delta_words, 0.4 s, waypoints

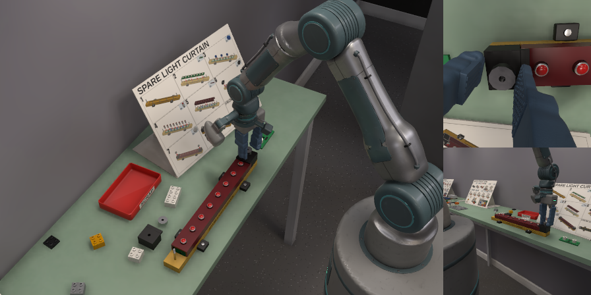R 64 1207 1167, 1 100 0, -75 1 -67, 36. Base. Camera 1276, 0 71 70, 100 0 0

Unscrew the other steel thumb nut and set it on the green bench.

R left 4 away 14 cw 54 B501500500
